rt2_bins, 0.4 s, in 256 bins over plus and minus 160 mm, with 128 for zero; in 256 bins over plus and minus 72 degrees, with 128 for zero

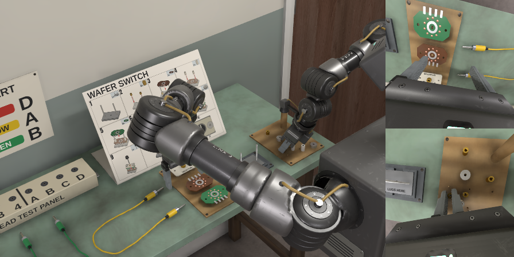R 533 -133 22, 41 14 -90, 33 -95 0, 11. L 570 227 76, 0 0 -100, 4 100 -1, 100. Base. Camera -419 842 1120, 67 -44 -60, -58 -81 -6

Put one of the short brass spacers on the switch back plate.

0 128 130 142 128 128 129 236 128 128 128 128 128 128 23 128 128 128
